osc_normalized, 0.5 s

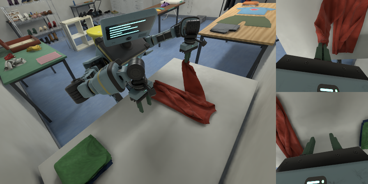R 574 -299 197, 13 0 -99, 0 -100 0, 49. L 547 168 212, 0 0 -100, -27 -96 0, 3. Base. Camera 863 -585 669, -55 49 -67, 73 67 -12

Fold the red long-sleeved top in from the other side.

[0.000, 0.000, 0.000, 0.000, 0.000, 0.000, 0.12, -0.137, -0.441, 0.078, 0.005, -0.001, -0.326, 0.92, 0.000, 0.000, 0.000]
